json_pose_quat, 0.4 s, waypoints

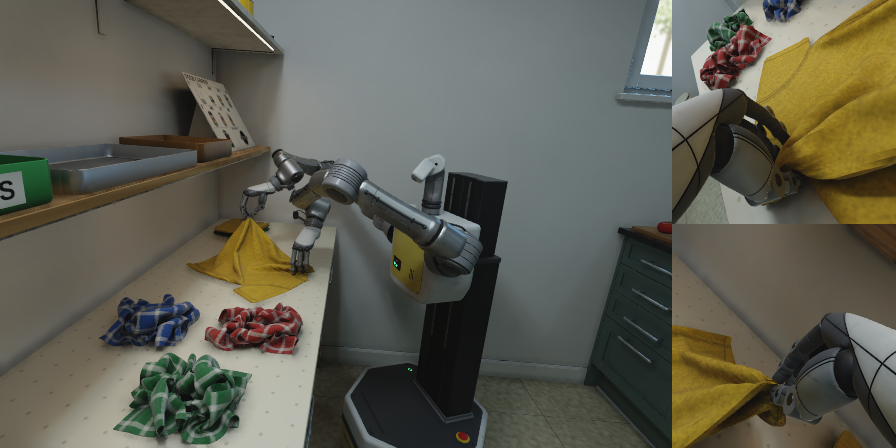R 629 -312 953, 27 0 -96, 96 -2 27, 0, tips 18 47 132, 22 64 135, 8 55 137, -11 53 131. L 471 -111 817, 0 0 -100, -57 -82 0, 19, tips 16 -36 134, 25 -85 135, 7 -57 136, -11 -51 132. Base. Camera 753 1070 1313, -31 -91 -26, -95 30 7
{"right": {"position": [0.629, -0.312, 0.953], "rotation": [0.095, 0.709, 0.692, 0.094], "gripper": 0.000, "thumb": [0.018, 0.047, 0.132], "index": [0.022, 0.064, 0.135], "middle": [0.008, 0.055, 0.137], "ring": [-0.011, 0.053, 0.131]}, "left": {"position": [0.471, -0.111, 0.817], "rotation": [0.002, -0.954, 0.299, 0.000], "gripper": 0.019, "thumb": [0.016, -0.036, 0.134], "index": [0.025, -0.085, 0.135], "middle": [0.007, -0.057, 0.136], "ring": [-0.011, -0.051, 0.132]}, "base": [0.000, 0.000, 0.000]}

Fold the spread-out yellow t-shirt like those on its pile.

{"right": {"position": [0.630, -0.312, 0.953], "thumb": [0.022, 0.077, 0.115], "index": [0.021, 0.044, 0.126], "middle": [0.006, 0.040, 0.128]}, "left": {"position": [0.470, -0.112, 0.815], "rotation": [-0.001, -0.954, 0.299, 0.001], "gripper": 0.001, "thumb": [0.018, -0.054, 0.130], "index": [0.025, -0.078, 0.135], "middle": [0.006, -0.053, 0.135], "ring": [-0.011, -0.066, 0.132]}}
